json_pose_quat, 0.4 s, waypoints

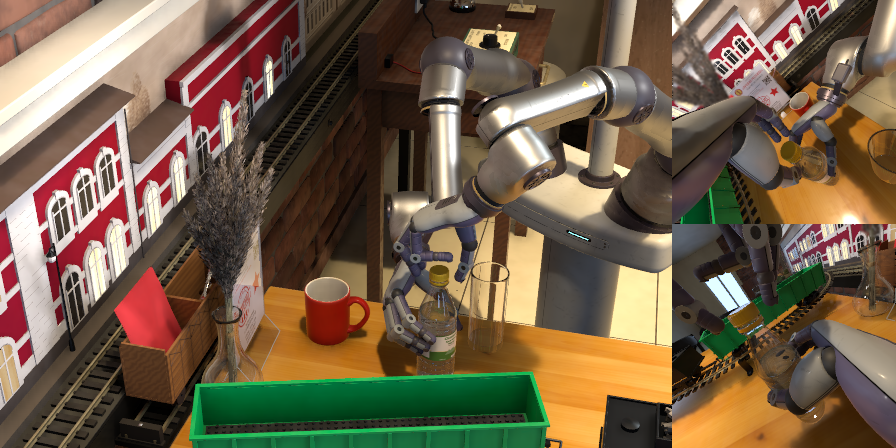R 652 189 854, 1 88 -48, 100 -2 0, 48, tips 16 19 137, 25 81 138, 5 84 138, -15 85 134. L 654 182 971, 2 0 -100, -45 89 0, 51, tips 17 -18 137, 26 -85 138, 6 -85 138, -11 -30 88. Camera 1638 1093 1834, -56 -66 -51, -76 65 -1
{"right": {"position": [0.652, 0.189, 0.854], "rotation": [0.359, -0.613, -0.603, -0.363], "gripper": 0.048, "thumb": [0.016, 0.019, 0.137], "index": [0.025, 0.081, 0.138], "middle": [0.005, 0.084, 0.138], "ring": [-0.015, 0.085, 0.134]}, "left": {"position": [0.654, 0.182, 0.971], "rotation": [0.008, -0.230, 0.973, -0.001], "gripper": 0.051, "thumb": [0.017, -0.018, 0.137], "index": [0.026, -0.085, 0.138], "middle": [0.006, -0.085, 0.138], "ring": [-0.011, -0.030, 0.088]}}

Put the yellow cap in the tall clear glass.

{"right": {"position": [0.652, 0.189, 0.850], "rotation": [0.359, -0.613, -0.604, -0.361], "gripper": 0.032, "thumb": [0.018, 0.068, 0.119], "index": [0.024, 0.054, 0.130], "middle": [0.005, 0.069, 0.133], "ring": [-0.018, 0.077, 0.133]}, "left": {"position": [0.652, 0.183, 0.970], "rotation": [0.004, -0.157, 0.988, 0.001], "gripper": 0.050, "index": [0.026, -0.084, 0.138], "middle": [0.005, -0.085, 0.137]}}
